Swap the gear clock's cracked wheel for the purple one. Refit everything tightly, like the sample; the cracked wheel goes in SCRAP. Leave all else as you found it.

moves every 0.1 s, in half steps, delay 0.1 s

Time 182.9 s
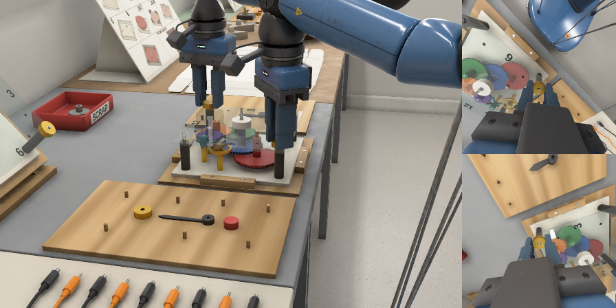C523 R485590517500600500587500450025e565535518 L515590469500600500526500404025e573540414

R500500500500610500500 L500500500500610500500
R500500500500602500510 L500500500500602500510
R500500500500564500509 L500500500500564500500
hold
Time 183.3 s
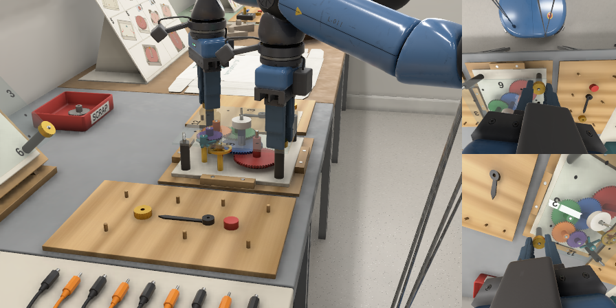C523 R485590517500600500525500403034e565535518 L515590469500600500450500414025e572540414

hold
L500500500500500500500
hold
R500500500500492500500 L500500500500492500500
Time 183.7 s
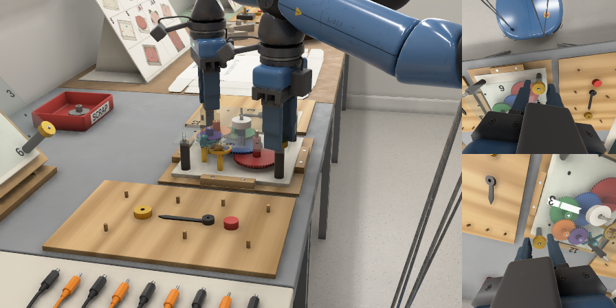C523 R485590517500600500524500403034e565535518 L515590469500600500448500414035e572540414

R500500500500454500500 L500500500500454500500
R500500500500412500500 L500500500500412500500
R500500500500394500500 L500500500500394500500
R502500499500392500500 L502500499500390500500
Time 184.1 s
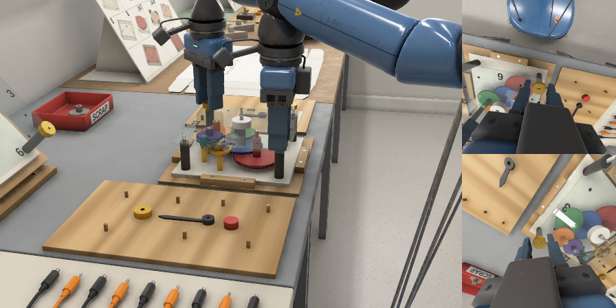C523 R485590517500600500571500430034e565535518 L515590469500600500501500400035e572540414

R502500499500390500500 L502500499500390500500
R500498500500390500500 L501498502500392500500
R500498500499390498500 L501498502500390500500
R500500500499390498500 L500500500500390500500
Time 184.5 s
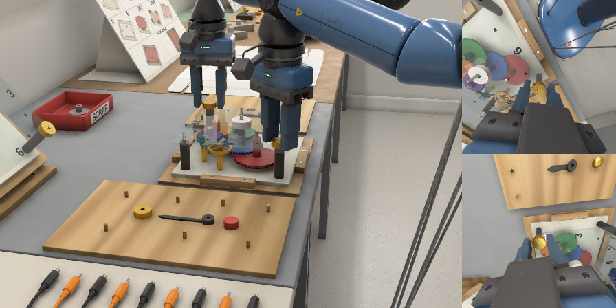C523 R485590517500600500600500495034e565535518 L515590469500600500567500426035e573540414

R500500500500390500500 L500500500500390500500
R500500500500390500500 L500500500500390500500
R500500500500390500500 L500500500500390500500
R500498500500392500500 L500500500500390500500
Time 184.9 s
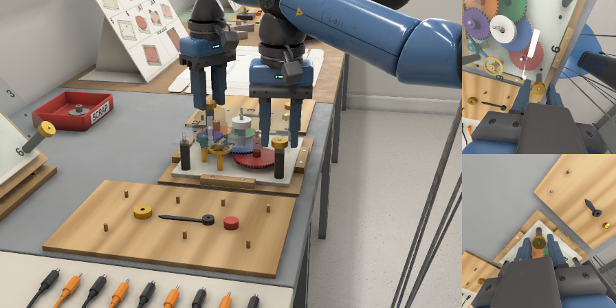C523 R485590517500600500563500578034e565535518 L515590469500600500599500511035e573540414

R500498500500390500500 L500498500500390500500
R500500500500390500500 L500498500500392500500
R500500500500390500500 L500500500502392499500
R502500499500390500500 L500500500502390499500
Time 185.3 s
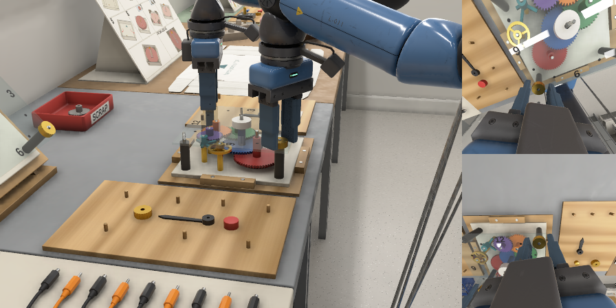C523 R485590517500600500484500599034e565535518 L515590469500600500559500581035e573540414

R502500499500390500500 L502500499500390500500
R500500500500392500500 L500500500500390500500
R500498500500392500500 L500500500500390500500
R500498500500390500500 L500498500500390500500
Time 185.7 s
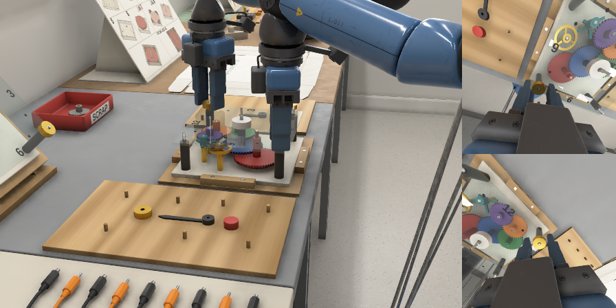C523 R485590517500600500417500555034e565535518 L515590469500600500480500598035e573540414

R500500500500390500500 L500498500500390500500
R500500500500390500500 L500500500502390499500
R500500500500390500500 L502500499502390499500
R500500500500390500500 L502500499500390500500
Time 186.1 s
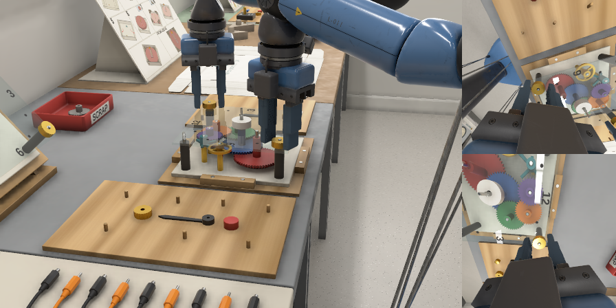C523 R485590517500600500403500475034e565535518 L515590469500600500414500550035e573540414

R500498500500390500500 L500500500500390500500
R500498500500390500500 L500500500500392500500
R500500500500390500500 L500498500500392500500
R500500500500398500500 L500498500500398500500
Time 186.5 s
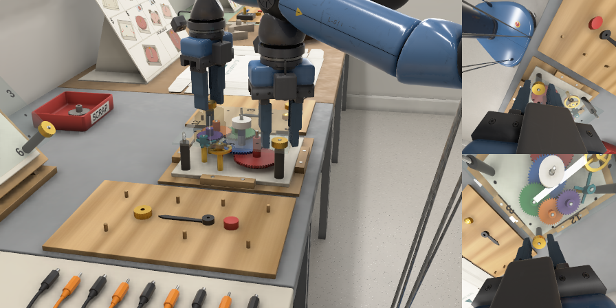C523 R485590517501600500454500411034e565535518 L515590469500600500404500470035e573540414

R500500500500438500500 L500500500500436500500
R502500499500478500500 L500500500500478500500
hold
R500498500500500500466 L500500500500500500465
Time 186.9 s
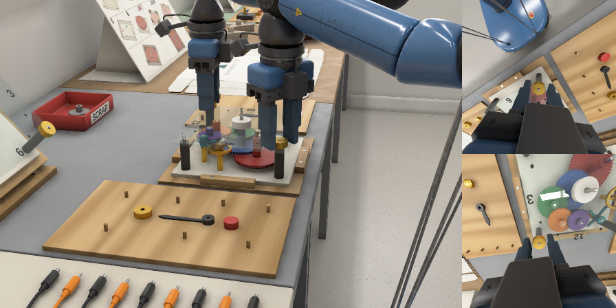C523 R485590517501600500481500402034e565535518 L515590469500600500417500444035e573540414

hold
hold
hold
hold
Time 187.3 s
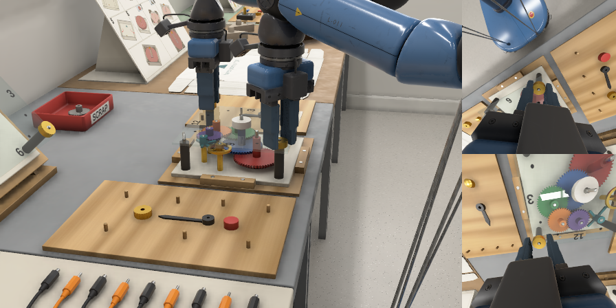C523 R485590517501600500481500402024e565535518 L515590469500600500417500444023e573540414

hold
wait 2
R500500500500546500500 L500498500500546500500
R500500500500594500500 L500498500500592500500
R500500500501610502500 L500498500500608500500
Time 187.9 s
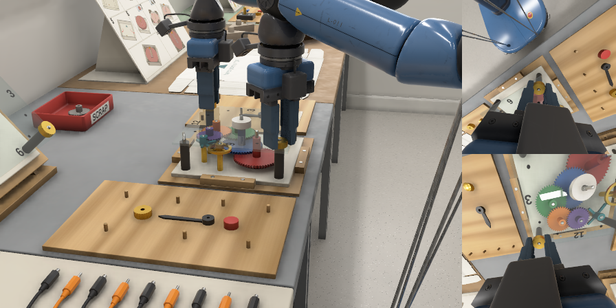C523 R485590517501600500458500409024e565535518 L515590469500600500406500466023e572540414

R500500500501610502500 L500498500500610500500
R500500500500608500500 L500498500500610500500
R500500500500610500500 L500498500500610500500
R500500500500610500500 L500500500500610500500
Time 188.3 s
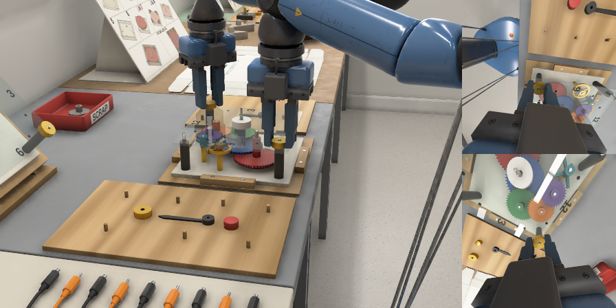C523 R485590517500600500405500470024e565535518 L515590469500600500411500546023e572540414

R500500500500610500500 L500500500500610500500
R500500500500610500500 L500498500500610500500
R500500500500610500500 L500498500500610500500
R500500500501610502500 L500498500500610500500
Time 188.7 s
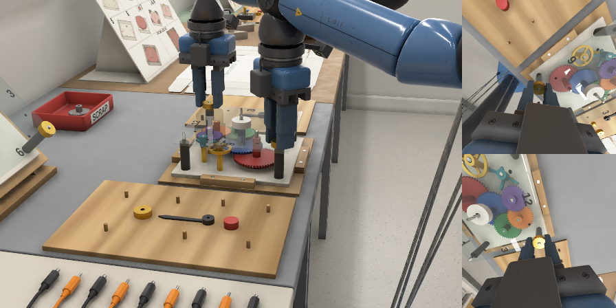C523 R485590517500600500414500551024e565535518 L515590469500600500475500597023e573540414

R500500500501610502500 L500498500500610500500
R500500500500610500500 L500500500500610500500
R500500500500610500500 L501500502500610500500
R500500500500610500500 L501498502500610500500
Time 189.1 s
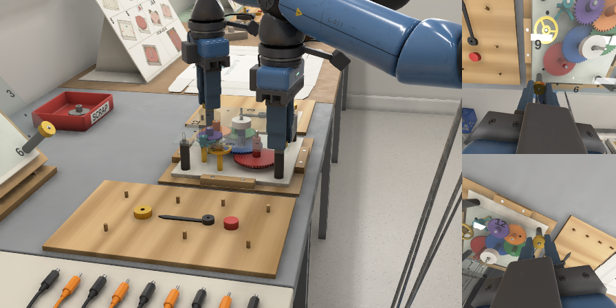C523 R485590517500600500480500598024e565535518 L515590468500600500555500583023e573540414

R500500500500608500500 L501498502500610500500
R500500500500610500500 L500498500500610500500
R500500500500610500500 L500498500500610500500
R500500500500610500500 L500500500500610500500
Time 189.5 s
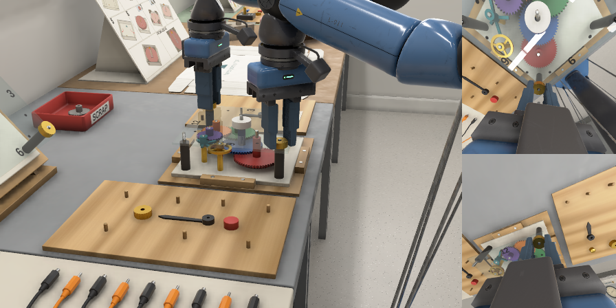C523 R485590517500600500559500581024e565535518 L515590469500600500599500515023e573540414

R500500500500610500500 L500500500500610500500
R500500500500610500500 L500498500500608500500
R500500500500610500500 L501498502500608500500
R500500500500610500500 L501498502500610500500
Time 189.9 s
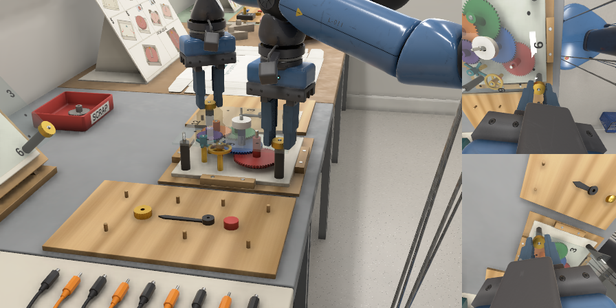C523 R485590517500600500599500510024e565535518 L515590469500600500578500437023e573540414

R500500500500610500500 L500498500500610500500
R502500499500608500500 L500500500500610500500
R502500499500608500500 L500500500500610500500
R502500499500610500500 L500498500500610500500
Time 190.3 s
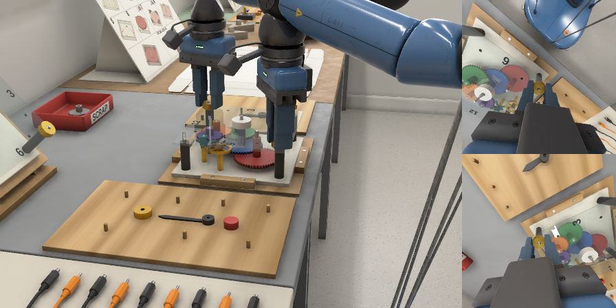C523 R485590517500600500581500442024e565535518 L515590469500600500516500401023e573540414

R502500499500604500510 L500498500500602500511
R500500500500564500500 L500498500500564500500
R500500500500522500500 L500498500500522500500
hold
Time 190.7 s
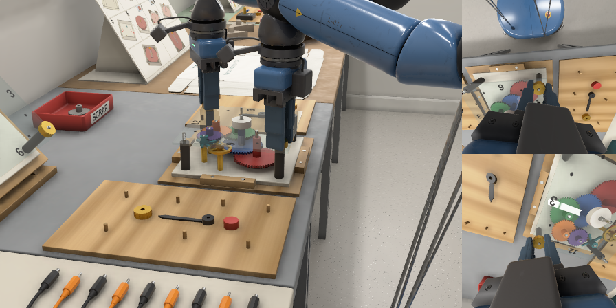C523 R485590517500600500524500403023e565535518 L515590469500600500449500414028e572540414

L502500499500500500500
hold
R500500500500492500500 L500500500500492500500
R502500499500454500500 L500500500500454500500
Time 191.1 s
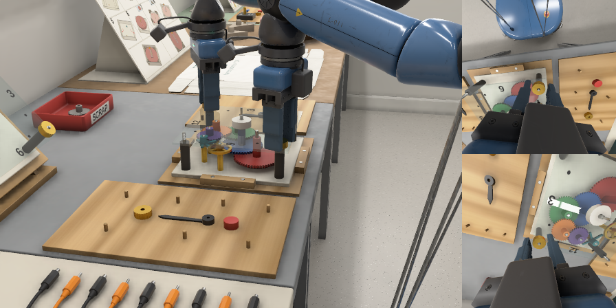C523 R485590517500600500525500403034e565535518 L515590469500600500449500414034e573540414

R500498500500412500500 L500500500500412500500
R500498500500394500500 L500500500500394500500
R500500500500390500500 L500500500500390500500
R500500500500390500500 L500500500500390500500
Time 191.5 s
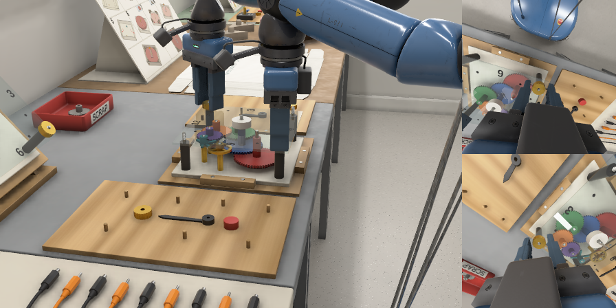C523 R485590517500600500578500437034e565535518 L515590469500600500511500401034e573540414

R500500500500390500500 L500498500500390500500
R500500500500390500500 L502498499500390500500
R502500499500390500500 L502500499500390500500
R502498499500390500500 L500500500500390500500
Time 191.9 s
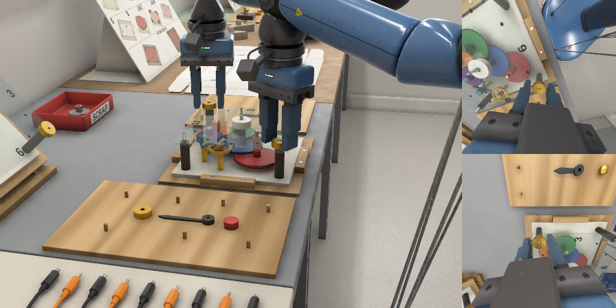C523 R485590517500600500599500516034e565535518 L515590469500600500581500442034e573540414

R500498500500390500500 L500500500500392500500
R500500500500390500500 L500500500500390500500
R500500500500392500500 L500500500500390500500
R500500500500390500500 L500498500502390499500
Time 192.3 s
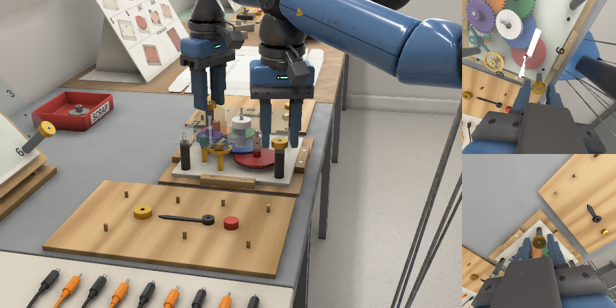C523 R485590517500600500563500578034e565535518 L515590469500600500599500511034e573540414

R500500500500390500500 L500498500502390499500
R500498500502390499500 L500500500500390500500
R500498500502390499500 L500500500500392500500
R500500500500392500500 L500500500500392500500
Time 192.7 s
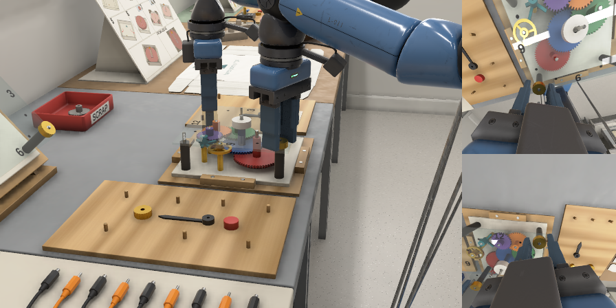C523 R485590517500600500474500597034e565535518 L515590469500600500550500587034e573540414

R500500500500390500500 L500500500500390500500
R501500502500390500500 L500500500500390500500
R500500500500390500500 L502498499500390500500
R502500499500390500500 L502498499502390499500
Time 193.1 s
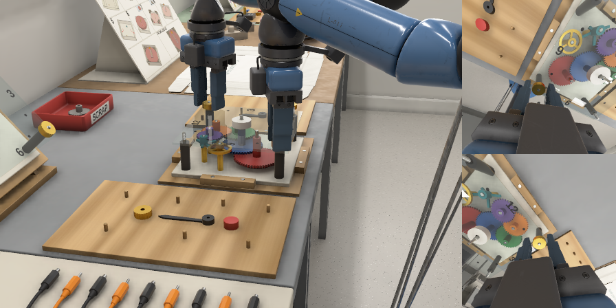C523 R485590517500600500416500555034e565535518 L515590469500600500480500598034e572540414

R502498499500390500500 L500500500502390499500
R500498500500390500500 L500500500500390500500
R500500500500392500500 L501500502500390500500
R500500500500392500500 L501500502500390500500
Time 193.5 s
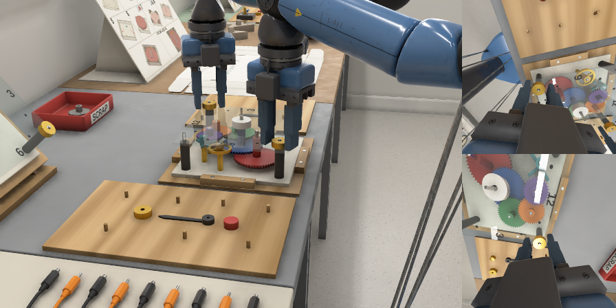C523 R485590517500600500406500465034e565535518 L515590469500600500409500541034e573540414

R500500500500390500500 L500500500500390500500
R500500500500390500500 L500498500500392500500
R500498500500398500500 L500498500500398500500
R500498500500436500500 L500500500500436500500
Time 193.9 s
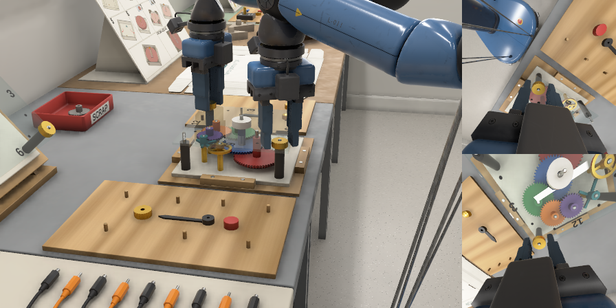C523 R485590517500600500462500407034e565535518 L515590469500600500408500461034e572540414

R500500500500478500500 L500500500500478500500
hold
R500500500500500500466 L502500499500500500466
hold
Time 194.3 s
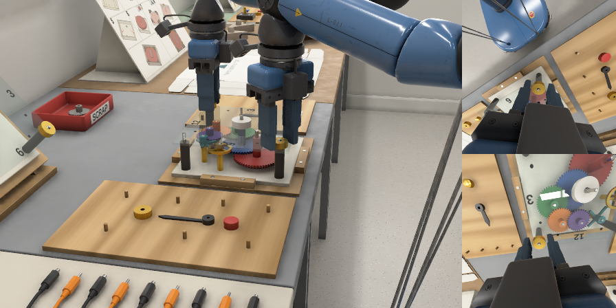C523 R485590517500600500480500402034e565535518 L515590469500600500417500444034e572540414

hold
L500498500
hold
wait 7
R502498499500546500500 L498498501500548500500
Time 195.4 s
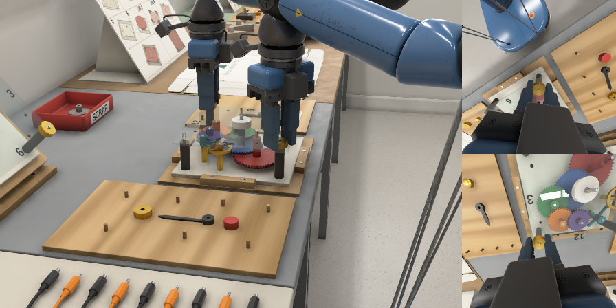C523 R485590517500600500480500402025e565535518 L515590469500600500417500444025e573540414

R502498499500594500500 L498498501500594500500
R502498499500610500500 L499498503500608500500
R502498499500610500500 L501498502501610502500
R502498499500610500500 L501498502501610502500
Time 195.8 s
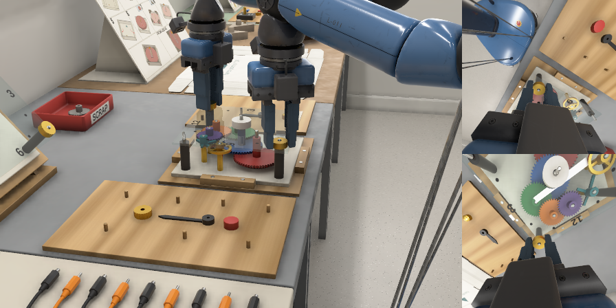C523 R485590517500600500425500434025e565535518 L515590469500600500400500506025e573540414

R502498499500610500500 L501498502500610500500
R502498499500610500500 L501498502500610500500
R502498499500610500500 L501498502500610500500
R500498500500610500500 L500498500500610500500
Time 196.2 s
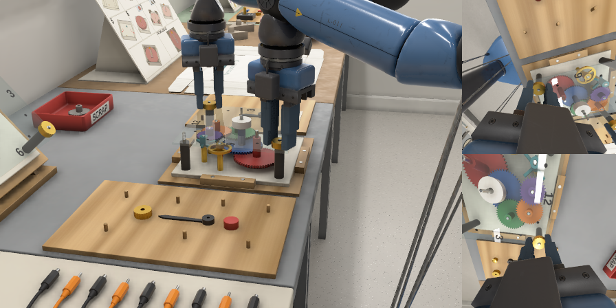C523 R485590517500600500400500501025e565535518 L515590469500600500430500571025e573540414

R500498500500610500500 L500498500500610500500
R500498500500610500500 L500498500500610500500
R500498500500610500500 L500498500500610500500
R502498499500610500500 L500498500500610500500
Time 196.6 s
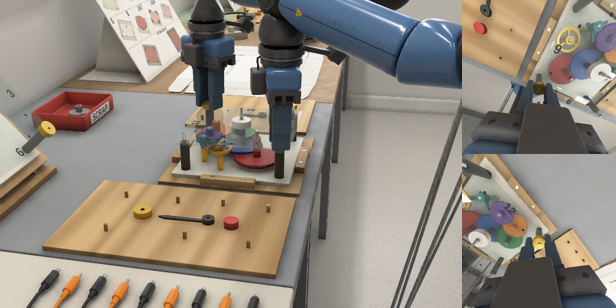C523 R485590517500600500434500575025e565535518 L515590469500600500506500600025e573540414

R502498499500610500500 L500498500500610500500
R500498500500610500500 L500498500500610500500
R500498500500610500500 L501498502500610500500
R500498500500610500500 L501498502500610500500
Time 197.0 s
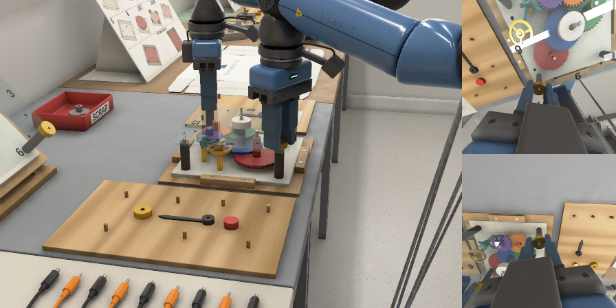C523 R485590517500600500521500598025e565535518 L515590469500600500584500554025e573540414

R500498500500610500500 L500498500500610500500
R502498499500610500500 L500498500500610500500
R502498499500610500500 L500498500500610500500
R502498499500610500500 L500498500500610500500
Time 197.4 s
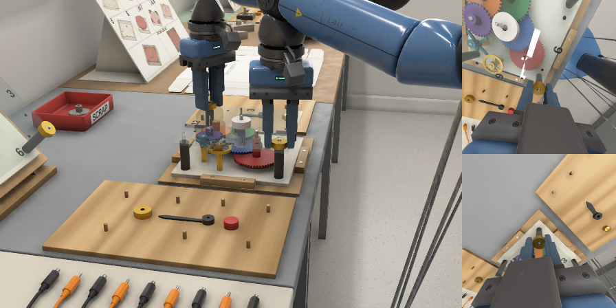C523 R485590517500600500587500550025e565535518 L515590469500600500597500474025e573540414

R502498499500610500500 L500498500500610500500
R502498499500610500500 L501498502500610500500
R502498499500610500500 L501498502500610500500
R502498499500608500500 L501498502500610500500
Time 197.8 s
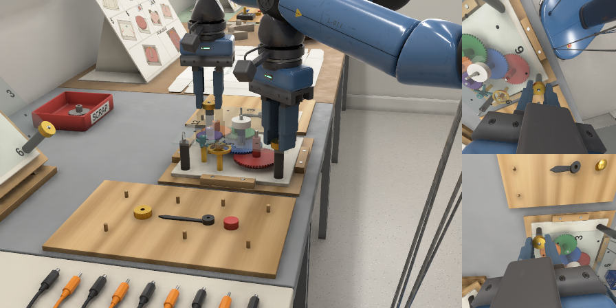C523 R485590517500600500595500469025e565535518 L515590469500600500546500411025e573540414

R502498499500608500500 L500498500500610500500
R502498499500610500500 L501498502500610500500
R502498499500602500510 L501498502500602500510
R502498499500564500500 L501498502500564500500
